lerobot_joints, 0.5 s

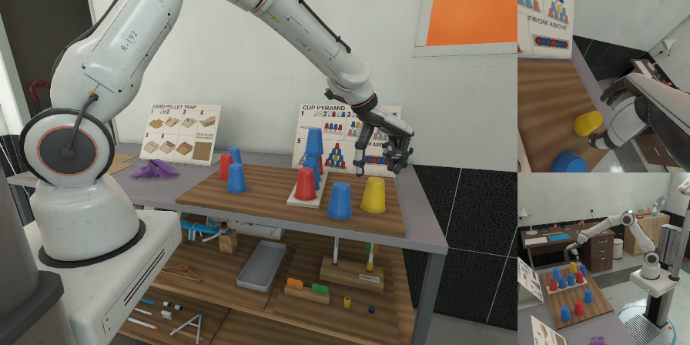R joints 54 32 92 -26 25 22, 473 -588 943, 0 1 -100, 40 -92 -1, 89, tips 22 11 177, 33 121 178, 9 122 178, -14 57 94, -30 55 85. Torso joints 526. Base. Camera -339 -365 1214, 93 14 -34, 14 -99 -3
{"j1.pos": 54.3, "j2.pos": 31.6, "j3.pos": 91.6, "j4.pos": -26.3, "j5.pos": 25.4, "j6.pos": 22.0, "grip.pos": 65, "thumb_x.pos": 21.6, "thumb_y.pos": 11.0, "thumb_z.pos": 176.8, "index_x.pos": 33.4, "index_y.pos": 121.4, "index_z.pos": 178.3, "middle_x.pos": 8.8, "middle_y.pos": 121.5, "middle_z.pos": 178.1, "ring_x.pos": -14.0, "ring_y.pos": 56.8, "ring_z.pos": 94.1, "little_x.pos": -30.1, "little_y.pos": 55.3, "little_z.pos": 84.8, "t1.pos": 525.9, "forward.pos": 0.0, "left.pos": 0.0, "turn_left.pos": 0.0}

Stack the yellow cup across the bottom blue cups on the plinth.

{"j1.pos": 54.1, "j2.pos": 36.0, "j3.pos": 92.7, "j4.pos": -31.5, "j5.pos": 19.5, "j6.pos": 30.6, "grip.pos": 40, "thumb_x.pos": 21.7, "thumb_y.pos": 28.7, "thumb_z.pos": 176.8, "index_x.pos": 33.4, "index_y.pos": 101.7, "index_z.pos": 178.3, "middle_x.pos": 8.8, "middle_y.pos": 101.5, "middle_z.pos": 178.2, "ring_x.pos": -14.0, "ring_y.pos": 56.7, "ring_z.pos": 94.0, "little_x.pos": -29.8, "little_y.pos": 55.2, "little_z.pos": 84.8, "t1.pos": 526.0, "forward.pos": -0.1, "left.pos": 0.1, "turn_left.pos": 0.0}
